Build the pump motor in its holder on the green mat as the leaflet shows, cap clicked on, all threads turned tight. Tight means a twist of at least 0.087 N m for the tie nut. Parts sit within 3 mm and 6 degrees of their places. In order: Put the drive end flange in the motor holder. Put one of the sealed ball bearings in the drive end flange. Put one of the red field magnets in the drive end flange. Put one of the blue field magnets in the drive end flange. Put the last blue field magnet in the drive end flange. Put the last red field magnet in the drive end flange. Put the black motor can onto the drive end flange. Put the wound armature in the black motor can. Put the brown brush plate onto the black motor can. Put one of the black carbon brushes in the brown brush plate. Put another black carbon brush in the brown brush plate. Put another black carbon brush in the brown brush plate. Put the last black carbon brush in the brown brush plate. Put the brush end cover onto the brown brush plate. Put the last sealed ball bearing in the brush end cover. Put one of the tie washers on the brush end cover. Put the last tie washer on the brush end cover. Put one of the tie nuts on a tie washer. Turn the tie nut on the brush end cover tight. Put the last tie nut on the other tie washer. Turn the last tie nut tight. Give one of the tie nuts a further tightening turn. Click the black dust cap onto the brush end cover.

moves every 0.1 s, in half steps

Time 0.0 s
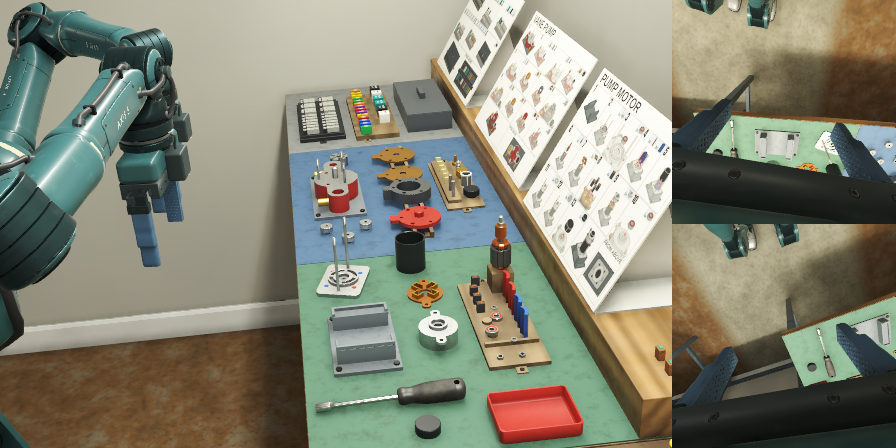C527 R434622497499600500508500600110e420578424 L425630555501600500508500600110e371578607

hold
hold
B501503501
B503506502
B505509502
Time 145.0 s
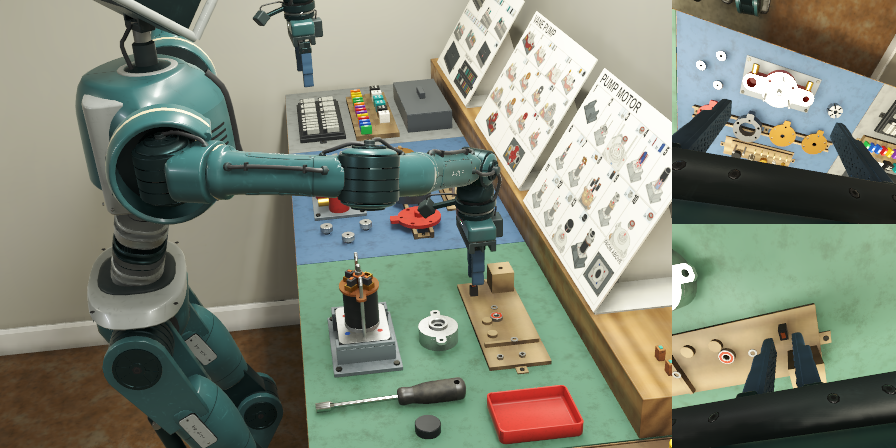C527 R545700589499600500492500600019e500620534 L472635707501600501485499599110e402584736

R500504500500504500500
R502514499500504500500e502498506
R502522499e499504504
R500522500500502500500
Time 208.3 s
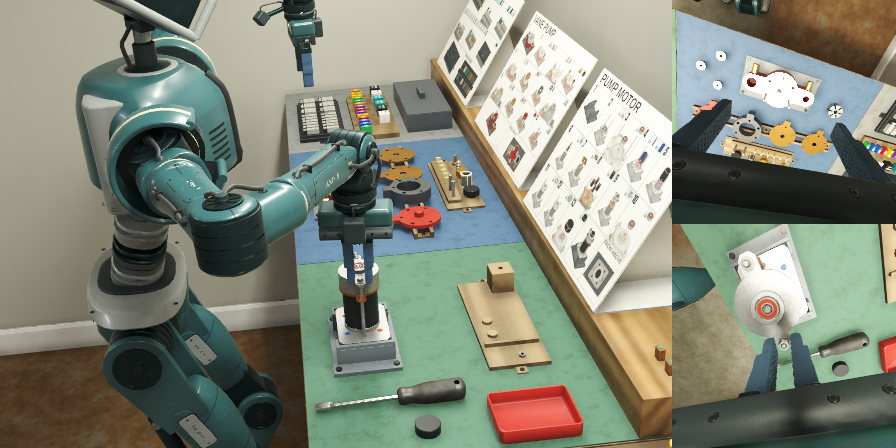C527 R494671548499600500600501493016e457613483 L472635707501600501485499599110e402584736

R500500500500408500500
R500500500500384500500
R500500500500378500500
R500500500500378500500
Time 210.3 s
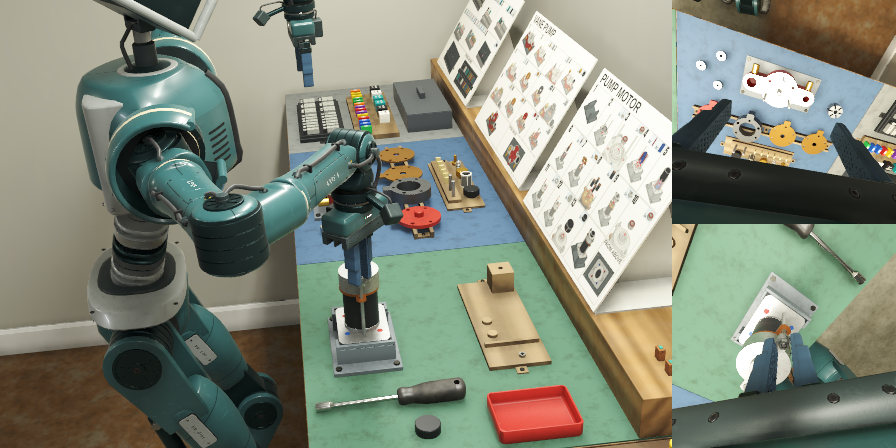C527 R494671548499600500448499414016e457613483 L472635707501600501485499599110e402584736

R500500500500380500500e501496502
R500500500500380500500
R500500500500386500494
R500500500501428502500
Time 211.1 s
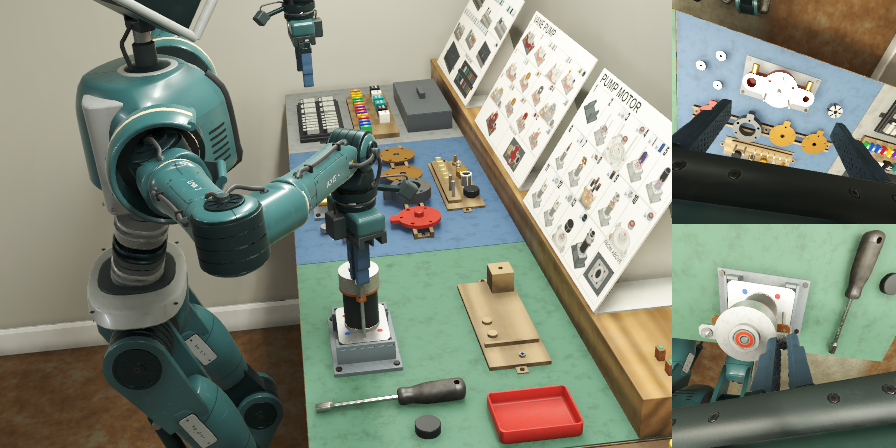C527 R494671548498600499542500409009e457613483 L472635707501600501485499599110e402584736

R500500500500548500497
R500500500499598498500
R500500500499620498500e497496499
R500500500500620500500
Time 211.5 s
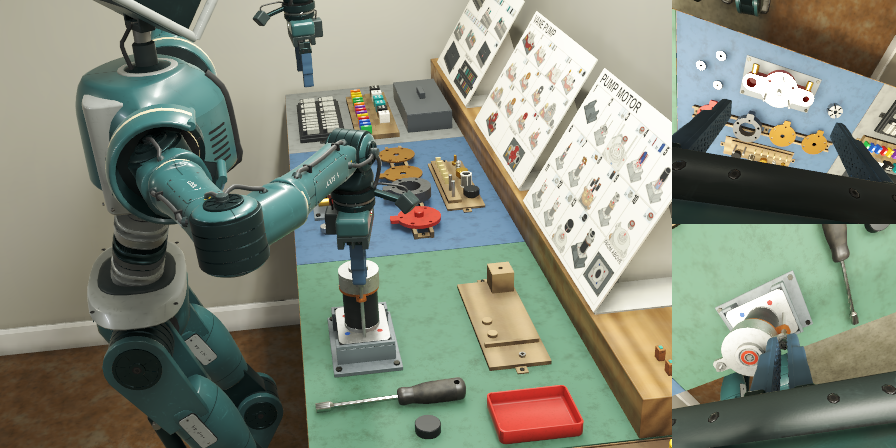C527 R494671548499600500478499402009e457613483 L472635707501600501485500599110e402584736

R500500500500620500497
R500500500500622500500
R500500500500622500500
R500500500500622500500e501496502
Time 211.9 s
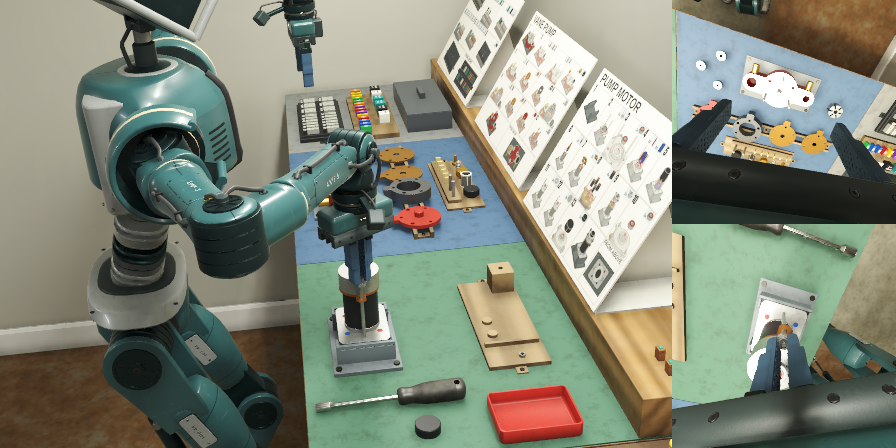C527 R494671548499600500411499455009e457614483 L472635707501600501485500599110e402584736

R500500500500620500500
R500500500498620501500
R500500500498622501500
R500500500500622500500e497494499
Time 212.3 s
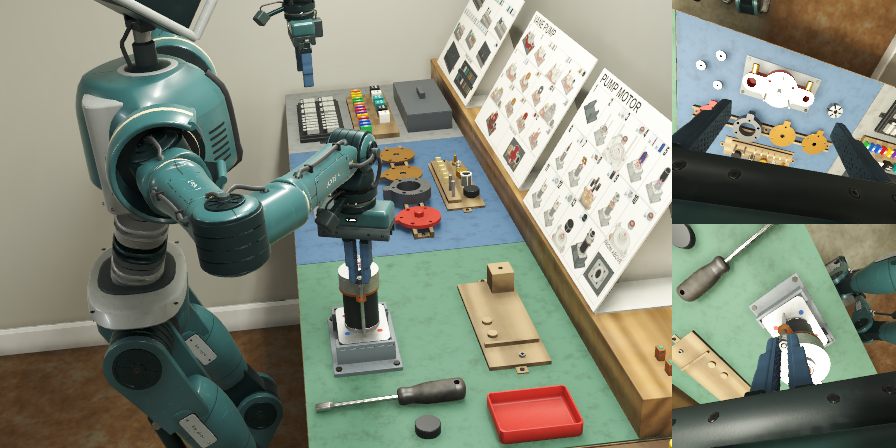C527 R494671548499600499408499539009e457613483 L472635707501600501485499599110e402584736

R500500500500620500500
R500500500500620500500
R500500500500622500500
R500500500500622500500
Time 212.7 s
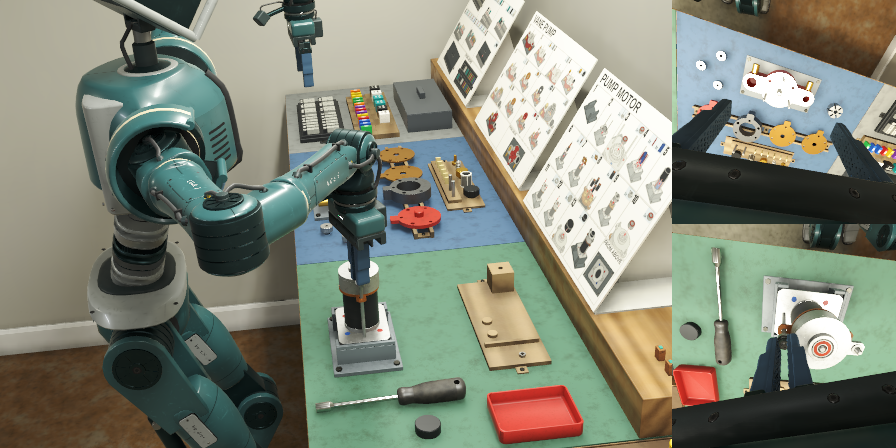C527 R494671548499600500471500596009e457613483 L472635707501600501485499599110e402584736

R500500500500620500500
R500500500500620500500e497494499
R500500500500622500500
R500500500498622501500
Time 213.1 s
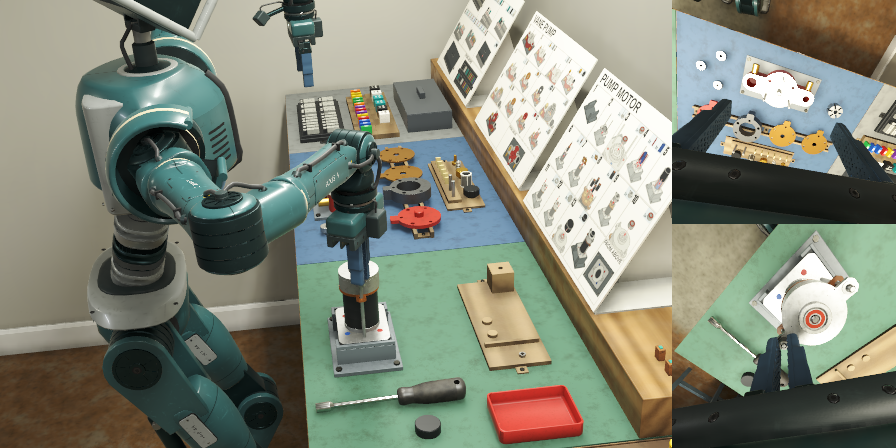C527 R494671548499600500555501584009e457612483 L472635707501600501485499599110e402584736

R500500500498620501500
R500500500500620500500
R500500500499622498500e497496499
R500500500500614500507
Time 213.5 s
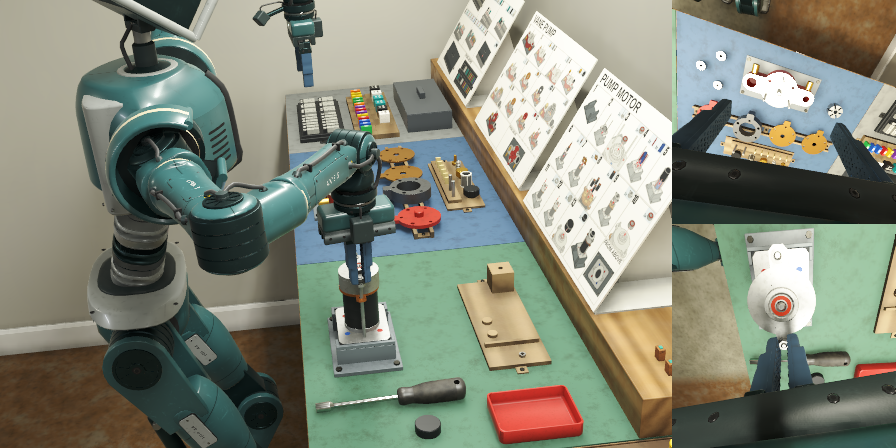C527 R494671548499600499599501513009e457613483 L472635707501600501485499599110e402584735

R500500500500572500500
R500500500500528500500
hold
R500500500500492500500
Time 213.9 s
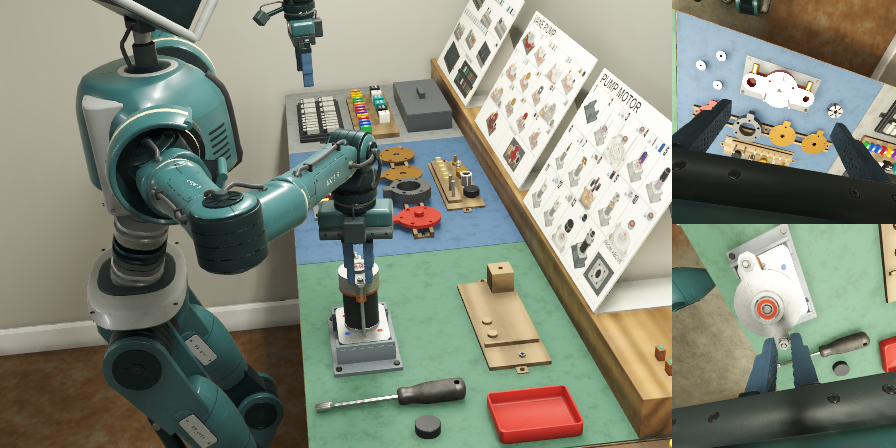C527 R494671548499600500600501491016e457612483 L472635707501600501485499599110e402584735

R500500500500452500500
R500500500500408500500
R500500500500384500500
R500500500500378500500e500496500
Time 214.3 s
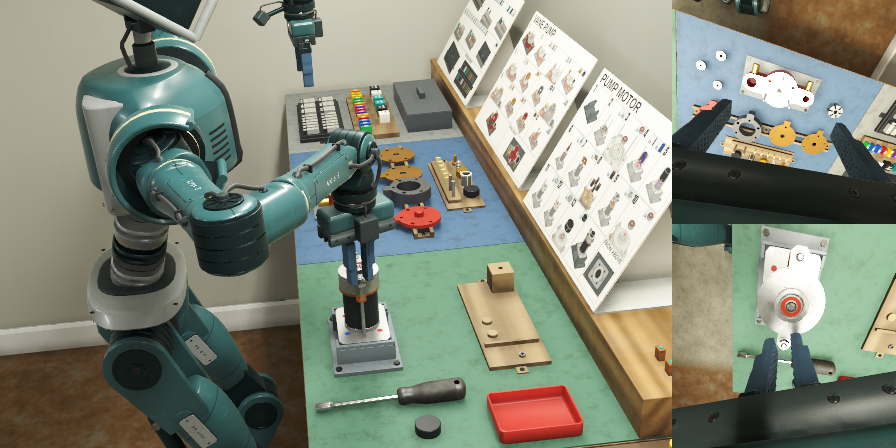C527 R494671548499600500584501553016e457613483 L472635707501600501485499599110e402584735

R500500500500378500500
R500500500500380500500
R500500500501380502500
R500500500500378500500
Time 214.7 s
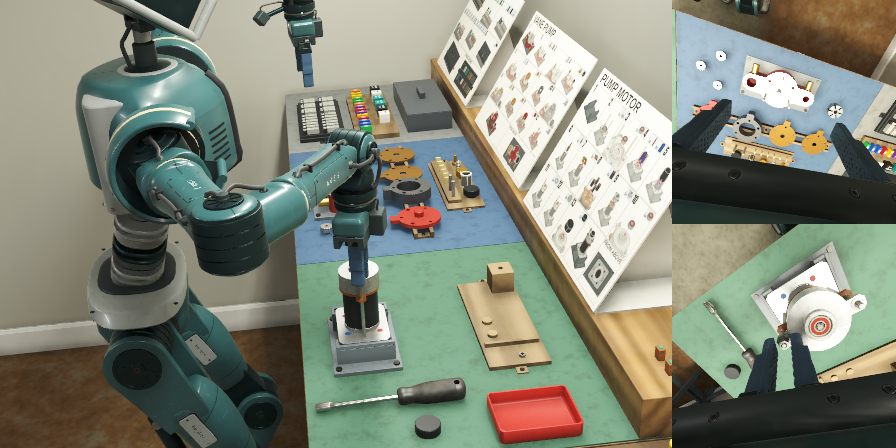C527 R494671548499600500513501599016e457613483 L472635707501600501485499599110e402584736

R500500500500378500500e501496502
R500500500500380500500
R500498500500380500500
R500500500501378502500
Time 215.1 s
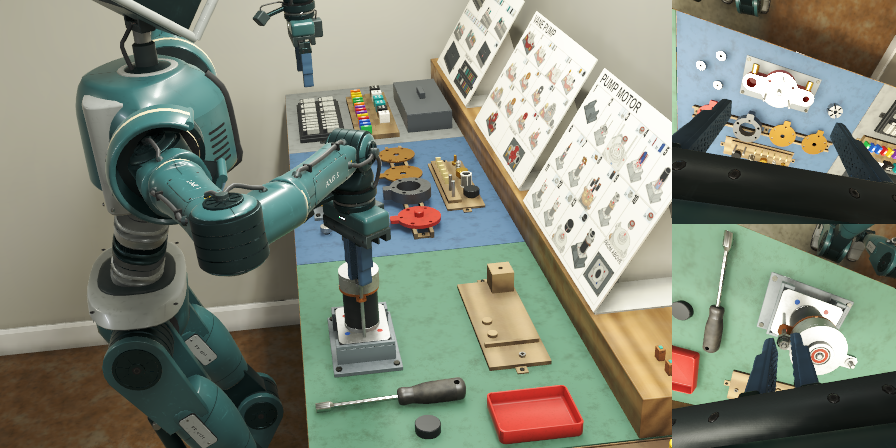C527 R494671548499600499433500574016e457613483 L472635707501600501485500599110e402584735

R500500500501378502500
R500500500500380500500e501494502
R500500500500380500500
R500500500502378499500
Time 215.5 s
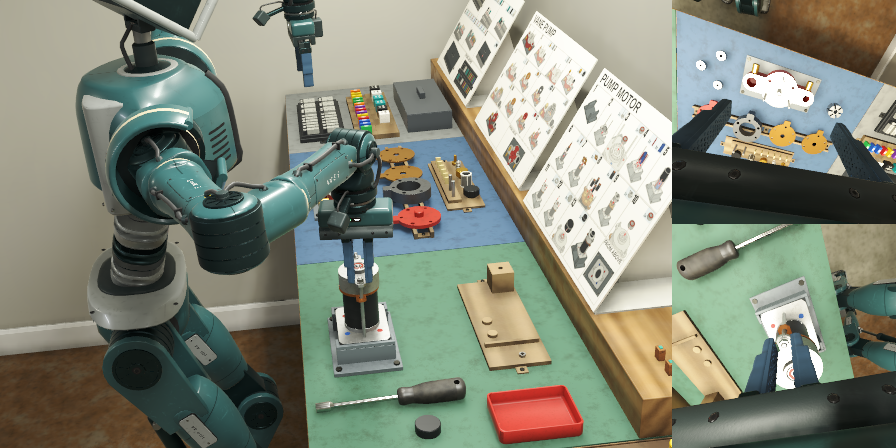C527 R494671548499600499400499496016e457613483 L472635707501600501485499599110e402584735

R500500500500378500500
R500500500500380500500
R500500500500380500500e500498500
R500500500500378500500
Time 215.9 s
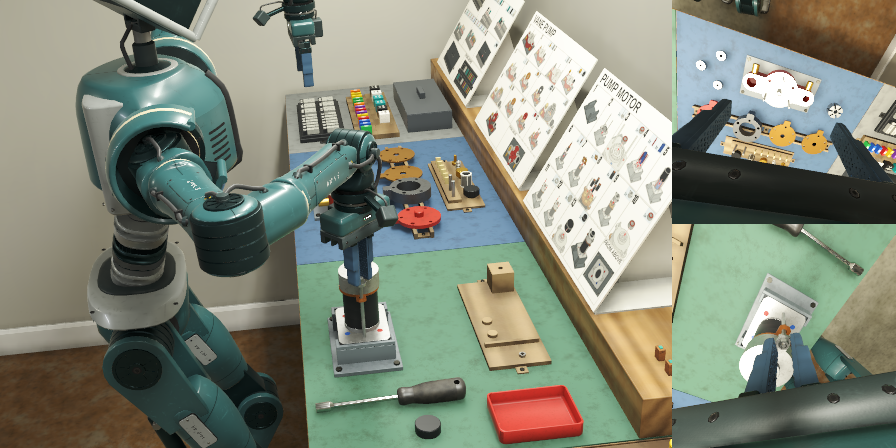C527 R494671548499600500439499421016e457613483 L472635707501600501485499599110e402584735

R500500500500378500500
R500500500500378500500
R500500500500380500500e497498497
R500500500500388500494
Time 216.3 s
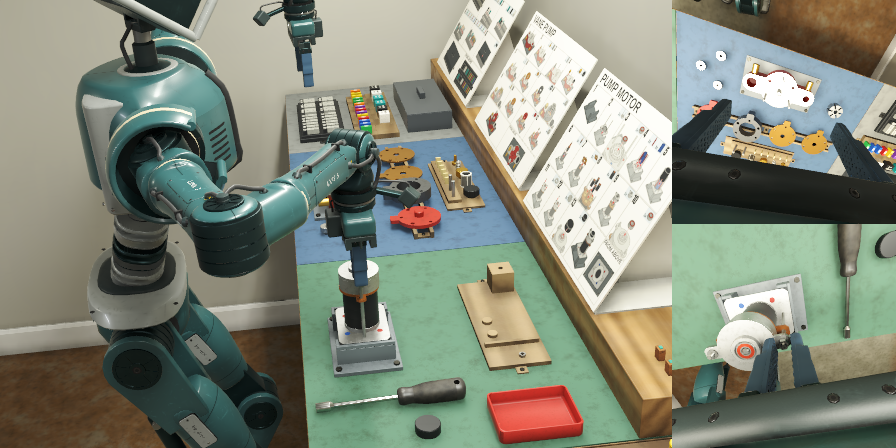C527 R494671548499600499521499402016e457613483 L472635707501600501485499599110e402584736

R500500500501428502500
R500500500501472502495
R500500500500496500496
hold
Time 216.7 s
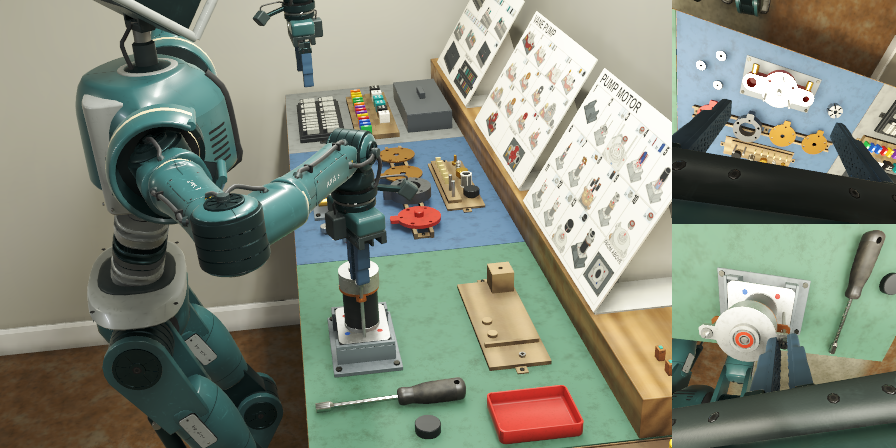C527 R494671548499600499542500409009e457613483 L472635707501600501485499599110e402584736

R500500500500500500497
R500500500500508500497
R500500500500548500500
R500500500500592500500
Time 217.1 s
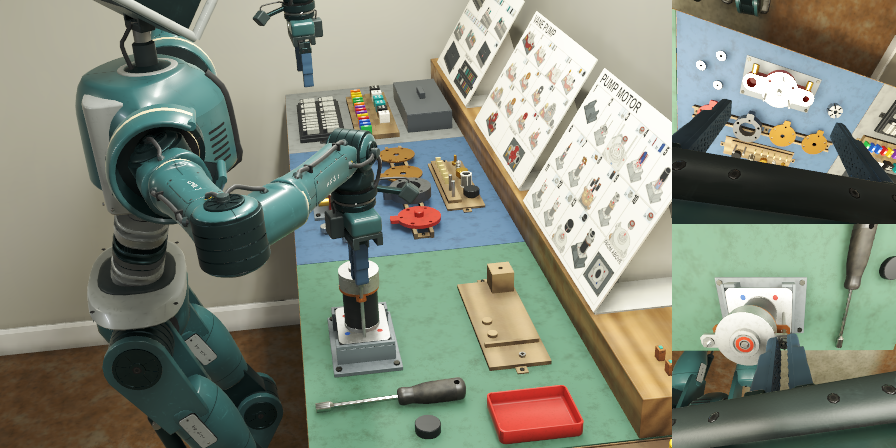C527 R494671548499600500521500402009e457613483 L472635707501600501485499599110e402584736

R500500500500616500500e497496499
R500500500500622500500
R500500500499622498500
R500500500500620500500
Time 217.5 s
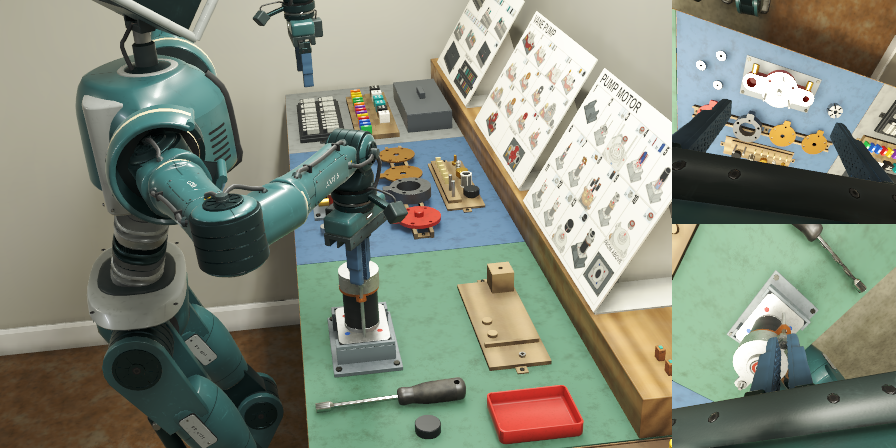C527 R494671548499600500438499421009e457613483 L472635707501600501485499599110e402584735

R500500500500620500500
R500500500500622500500e501494502
R500500500498622501500
R500500500498620501500
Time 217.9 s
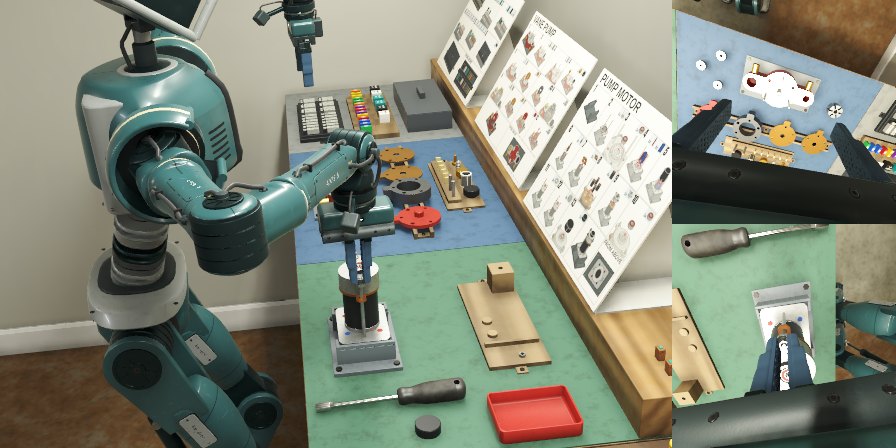C527 R494671548499600500400499497009e457613483 L472635707501600501485499599110e402584736

R500500500500620500500
R500500500500622500500
R500500500500622500500e501498502
R500500500500620500500
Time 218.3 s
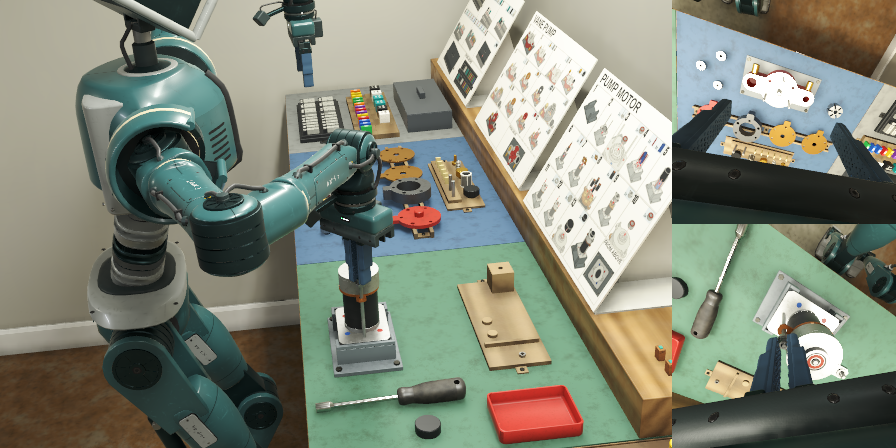C527 R494671548499600500433499574009e457613483 L472635707501600501485499599110e402584736

R500500500500620500500
R500500500500622500500
R500500500498622501500e499492498
R500500500498620501500
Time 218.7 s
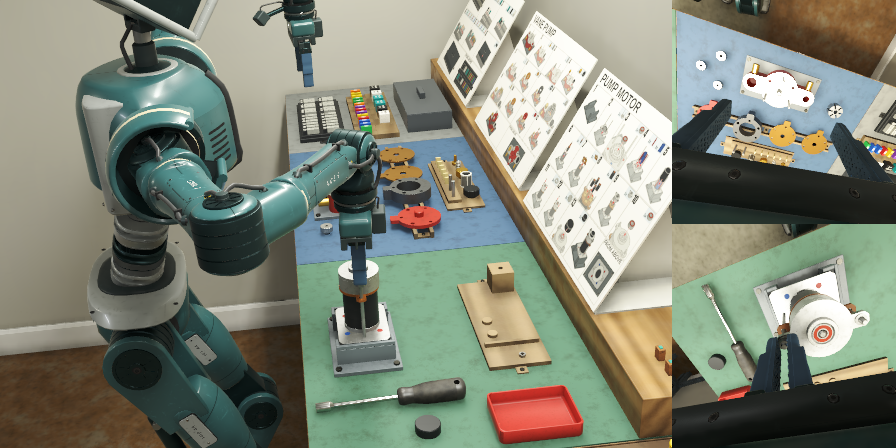C527 R494671548499600500514501599009e457613483 L472635707501600501485499599110e402584736

R500500500500620500500
R500500500500622500500
R500500500500622500500
R500500500500620500500e497496499
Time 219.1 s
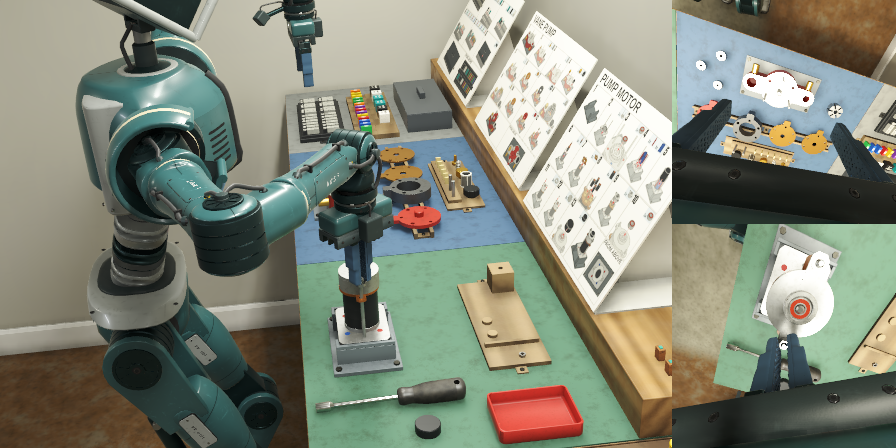C527 R494671548499600500585501553009e457613483 L472635707501600501485499599110e402584735

R500500500500620500500
R500500500498612501500
R500500500498574501500
hold
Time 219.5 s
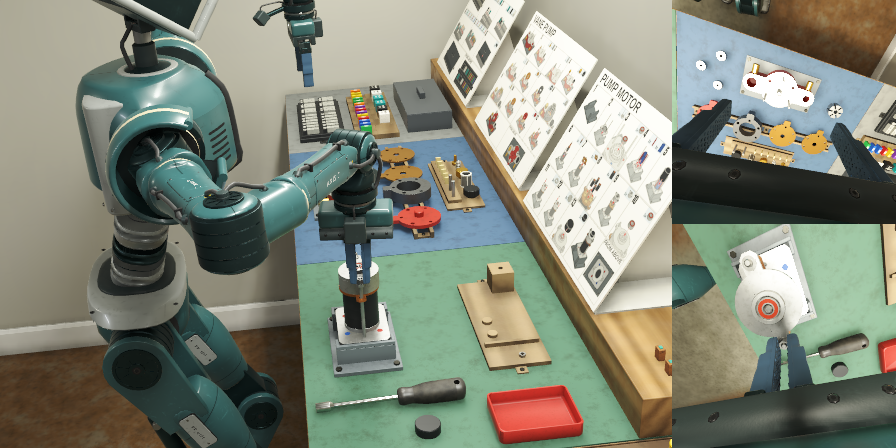C527 R494671548498600500600501491009e457613483 L472635707501600501485499599110e402584735

hold
R500500500500500500497
hold
R500500500500500500507
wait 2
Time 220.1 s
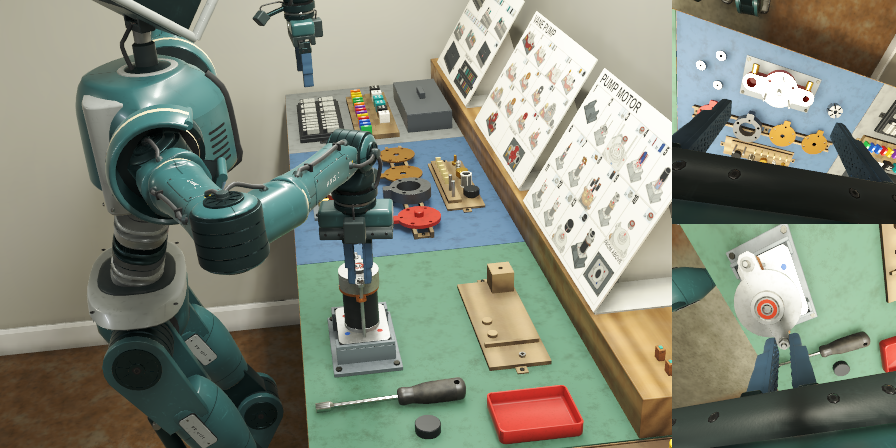C527 R494671548499600500600501491016e457613483 L472635707501600501485499599110e402584735

hold
R500500500500492500500
R500500500500452500500
R500500500500406500500
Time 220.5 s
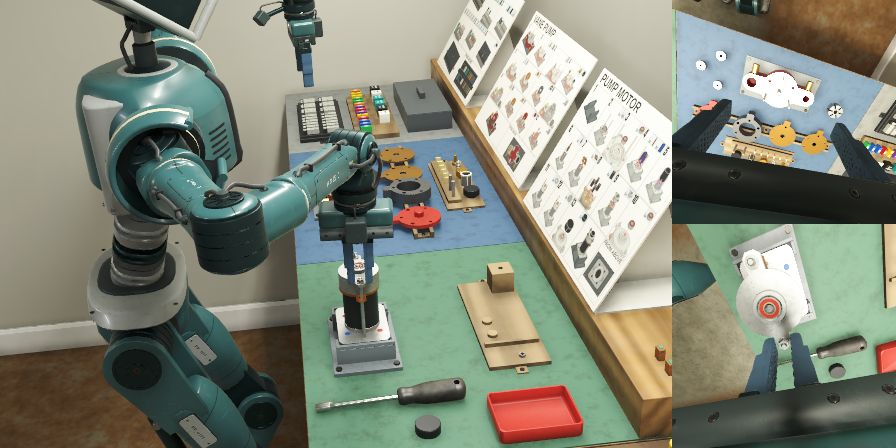C527 R494671548499600499600501504016e457613483 L472635707501600501485499599110e402584735

R500500500502384499500e498496501
R500500500502380499500
R500498500500380500500
R500500500500378500500
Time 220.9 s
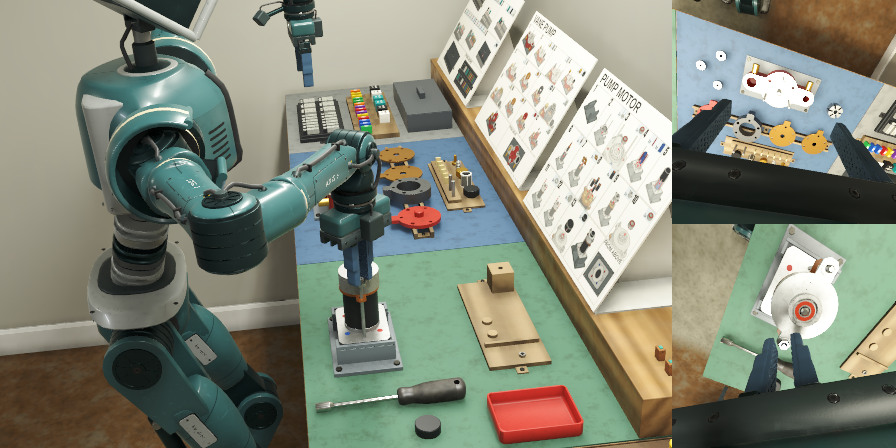C527 R494671548499600500563501578016e457613483 L472635707501600501485499599110e402584736

R500500500500378500500
R500500500500380500500
R500500500500380500500e500498500
R500500500500378500500
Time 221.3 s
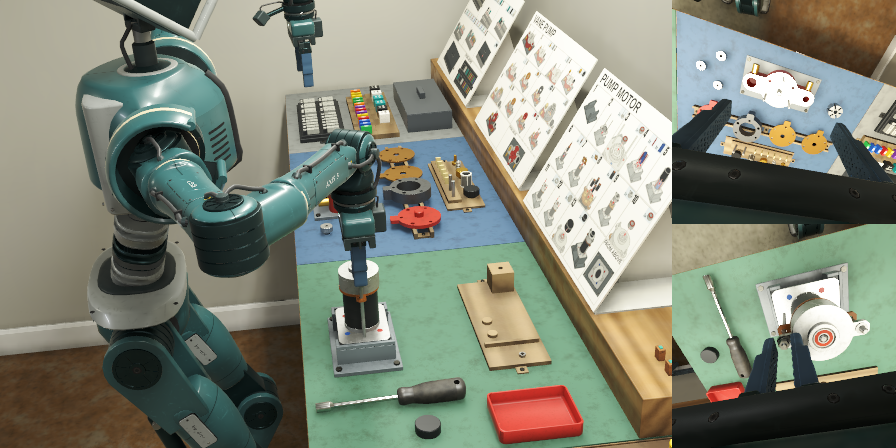C527 R494671548499600500481500598016e457613483 L472635707501600501485499599110e402584736

R500500500500378500500
R500500500500380500500
R500498500500380500500e501496502
R500500500500378500500
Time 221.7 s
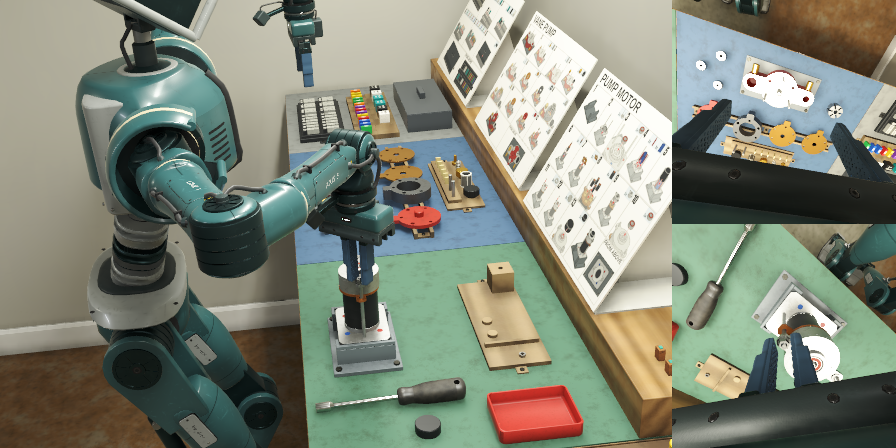C527 R494671548499600500413499548016e457613483 L472635707501600501485499599110e402584736

R500500500500378500500
R500500500500380500500
R500500500500380500500e501494502
R500500500500378500500
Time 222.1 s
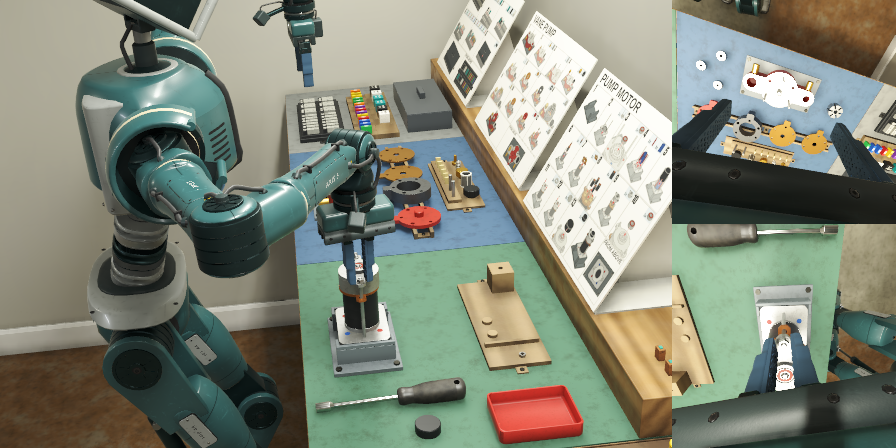C527 R494671548499600500407499464016e457613483 L472635707501600501485499599110e402584735

R500498500500378500500
R500500500500380500500
R500500500500380500500
R500500500500380500500
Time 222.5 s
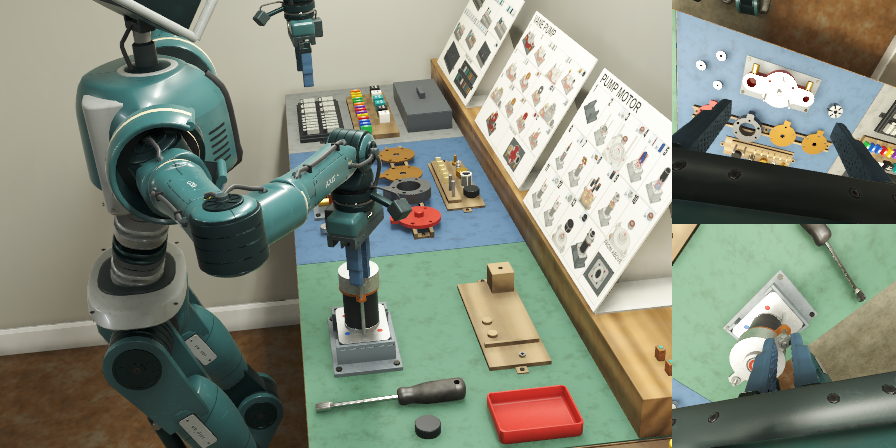C527 R494671548499600500468499405016e457613483 L472635707501600501485499599110e402584735

R500500500500378500500e501496502
R500500500500386500494
R500500500500428500500
R500500500501472502495
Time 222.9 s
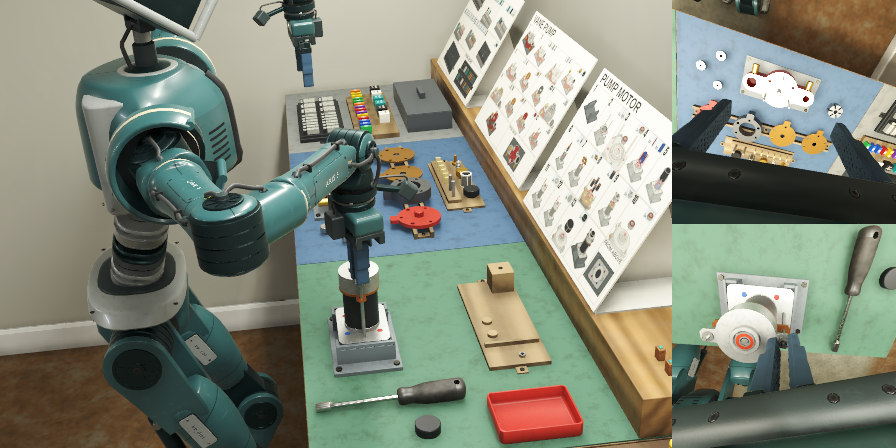C527 R494671548499600499540500408010e457613483 L472635707501600501485499599110e402584735

R500500500
R500500500500508500497
R500500500499548498497
R500500500500592500497
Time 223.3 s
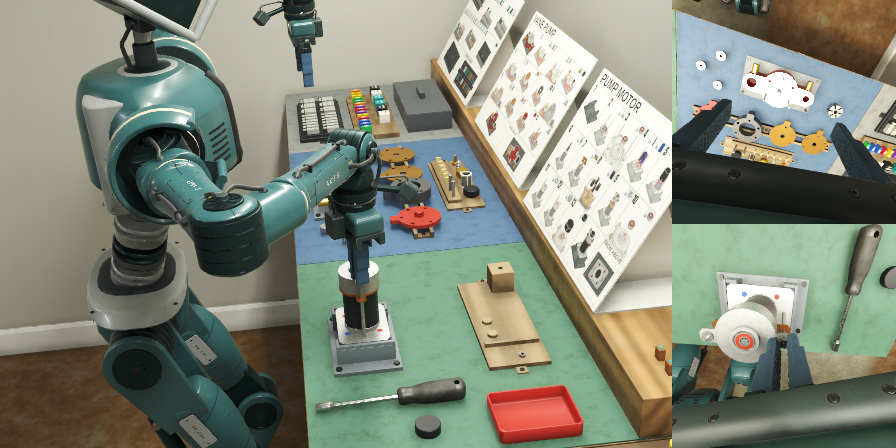C527 R494671548499600500530500405009e457613483 L472635707501600501485499599110e402584735

R500500500500614500500
R500500500500618500500e497494499
R500500500500618500500
R500500500498618501500
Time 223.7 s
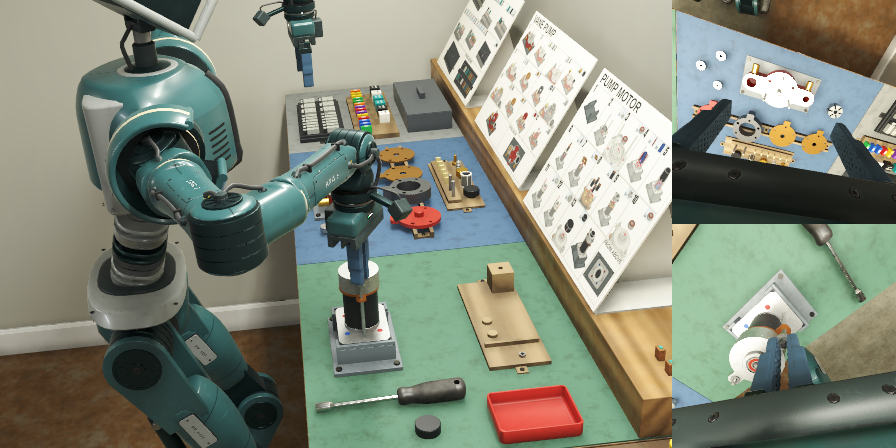C527 R494671548499600500449500414009e457613483 L472635707501600501485500599110e402584735

R500500500498620501500
R500500500498620501500
R500500500500620500500
R500500500500618500500e497494499
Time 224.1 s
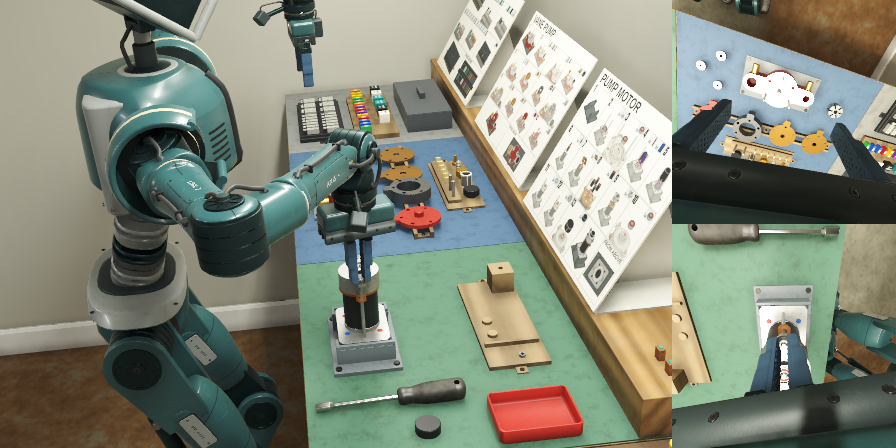C527 R494671548499600500402499482009e457614483 L472635707501600501485499599110e402584735

R500500500500618500500
R500500500498618501500
R499500498498620501500
R499500498500618500500
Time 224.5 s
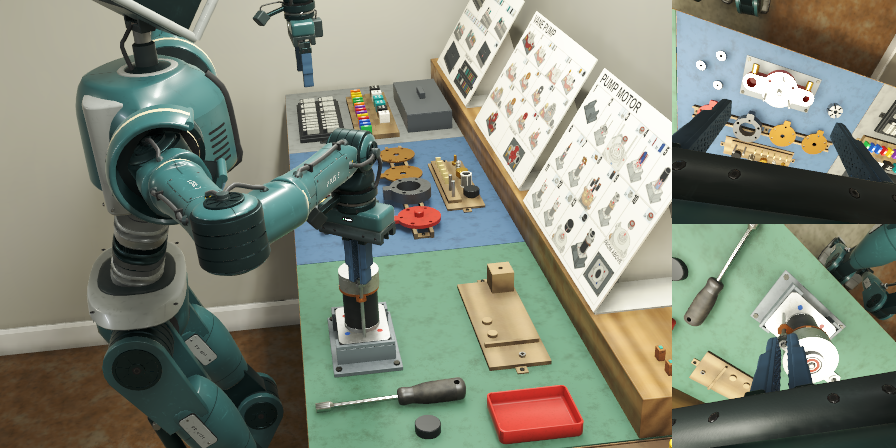C527 R494671548499600500422499563009e457613483 L472635707501600501485499599110e402584735

R500500500500618500500
R500500500500618500500e501494502
R500500500498620501500
R500500500500620500500
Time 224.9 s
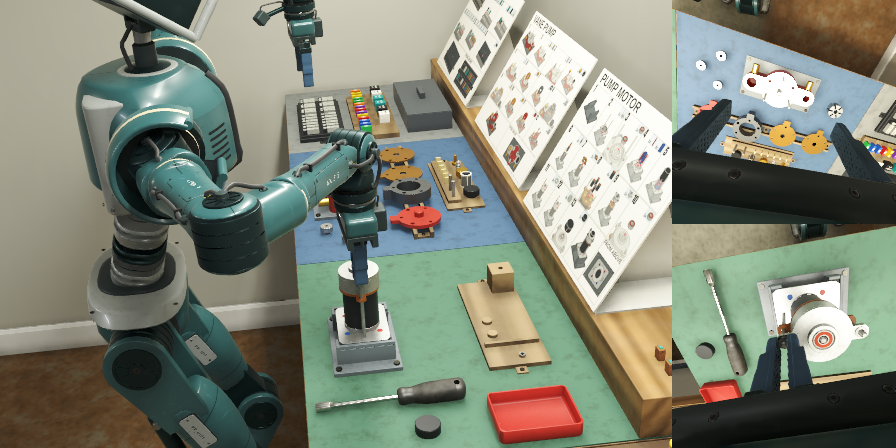C527 R494671548499600500496500600009e457612483 L472635707501600501485499599110e402584735

R500500500500618500500
R500500500500618500500
R500500500500618500500e497494499
R500500500500612500500
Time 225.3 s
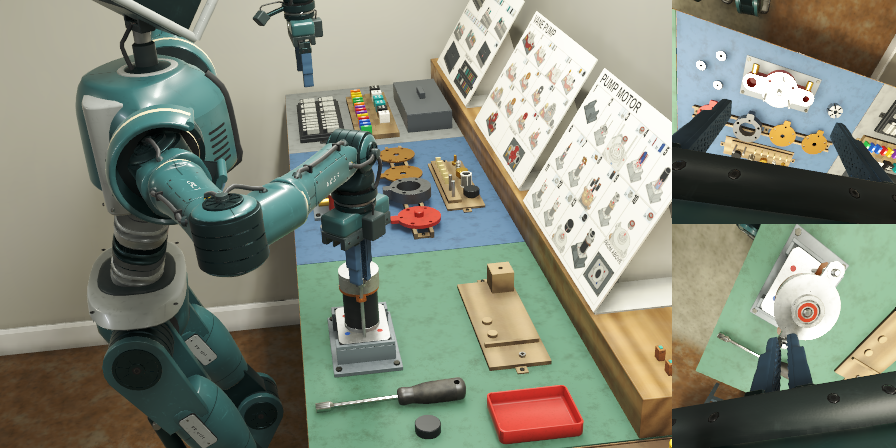C527 R494671548499600500573501568009e457613483 L472635707501600501485499599110e402584735

R500500500498572501500
R500500500500528500500
hold
R500500500500500500500
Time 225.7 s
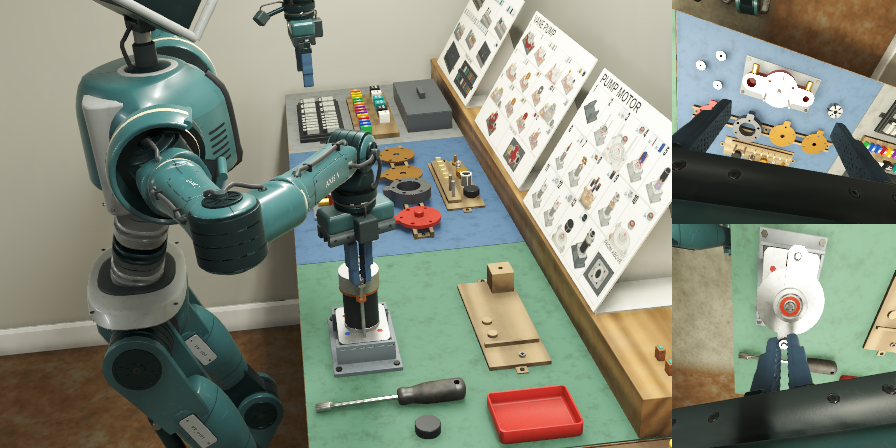C527 R494671548499600500591501542009e457612483 L472635707501600501485499599110e402584735

hold
R500500500500500500506
hold
R500498500
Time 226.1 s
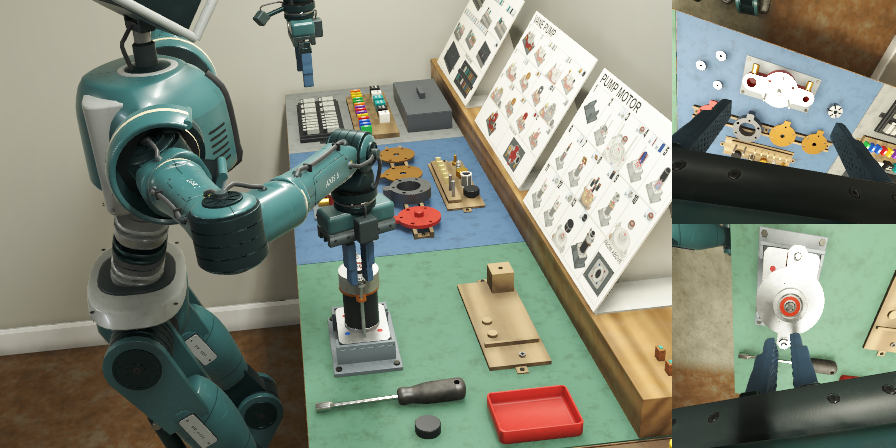C527 R494671548499600500591501542015e457612483 L472635707501600501485499599110e402584735

R500490500
R500480500
R508470499500494500500
R518468498500488500504
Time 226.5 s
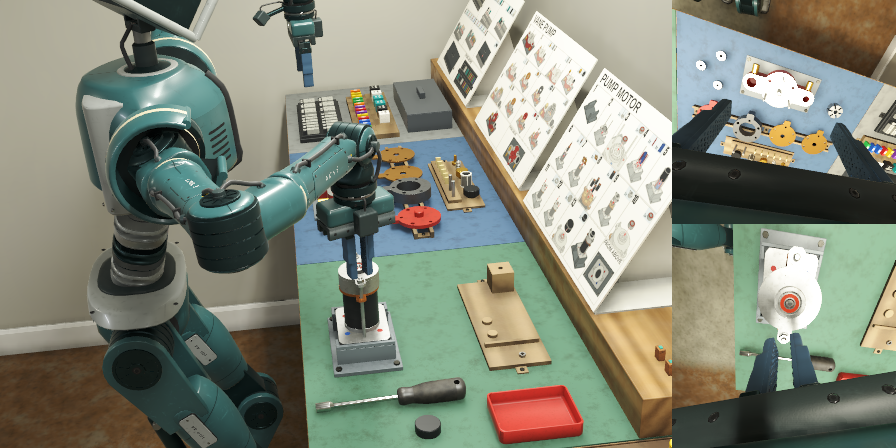C527 R495667548499600500590501543015e457612483 L472635707501600501485499599110e402584735

R538482495500478500500
R559502493500468500500
R578526491500458500500
R588546489500452500500
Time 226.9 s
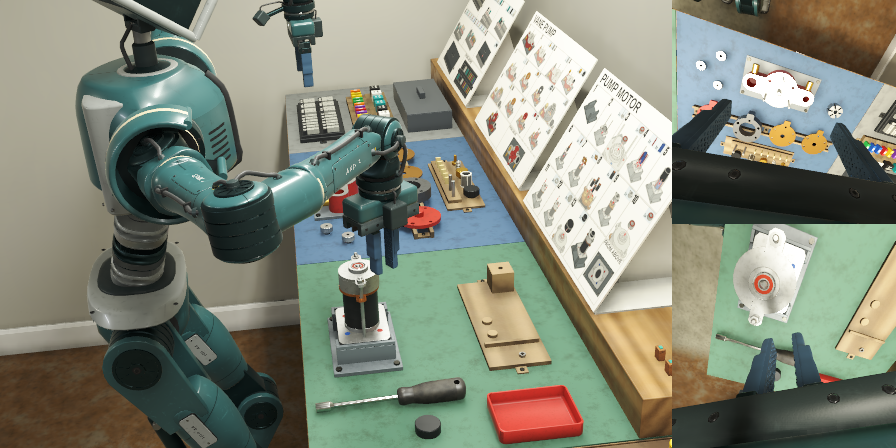C527 R506667547499600500579501562019e462610486 L472635707501600501485499599110e402584735

R591556488499450498500e547496530
R593558487499448498500
R593556487499448498500
R593558487499448498500
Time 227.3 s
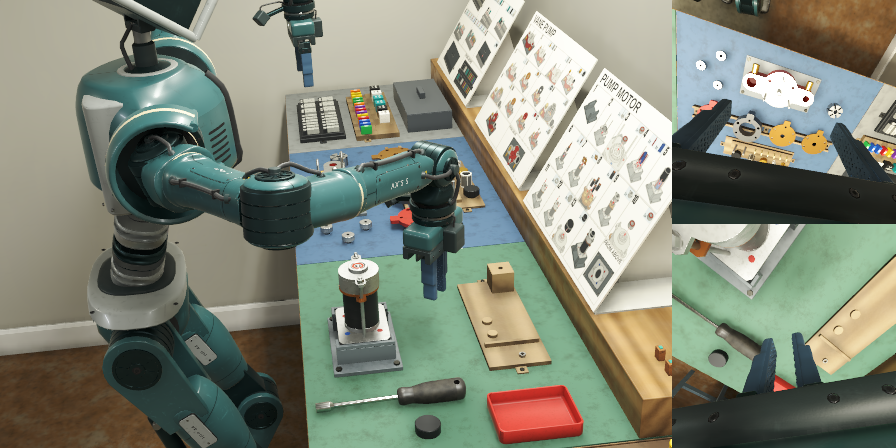C527 R525679544499600499551501586019e473611493 L472635707501600501485499599110e402584735

R594558489499448498500
R594558489499448498500
R592556490500448500500
R590556489502450499500e552524560
